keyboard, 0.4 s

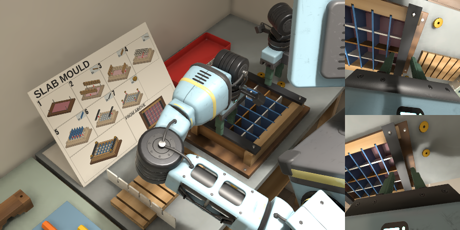R 292 864 1039, 0 100 0, 69 0 73, 44. L 126 871 843, 0 100 1, -65 1 -76, 44. Base. Camera 971, -2 70 71, 100 2 0

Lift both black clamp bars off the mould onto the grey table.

R> f24 s3 q2 L> d1 f18
